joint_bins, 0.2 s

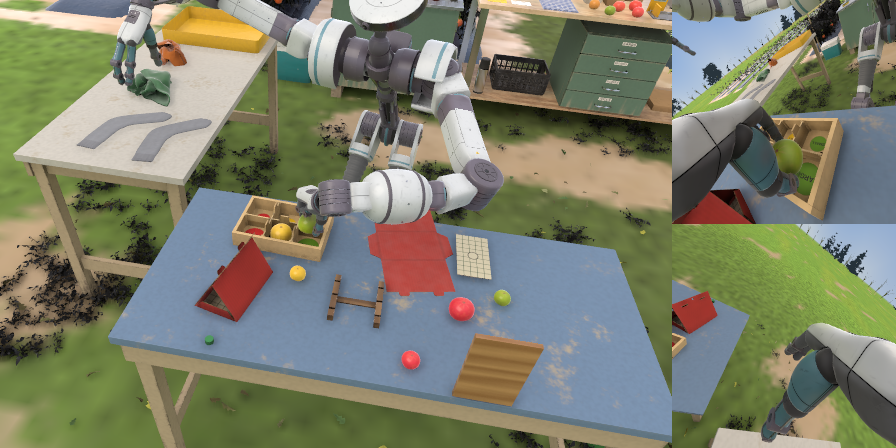R joints 33 107 21 100 101 -72 16, 643 -559 419, 0 0 -100, 100 0 0, 119, tips 21 -14 152, 30 130 154, 6 130 155. L joints 107 32 -72 84 121 -85 -74, 704 11 107, -9 -14 -99, 56 81 -17, 38, tips 22 -17 153, 21 -96 155, 9 -55 80. Torso joints 364. Base. Camera 1735 455 1074, -71 -25 -65, -38 92 6

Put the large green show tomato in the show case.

128 128 128 128 128 128 128 255 128 128 128 128 128 128 128 128 128 124 126 127 126 125 128 125 49 128 128 128 128 128 128 128 128 128 128 128 128 128
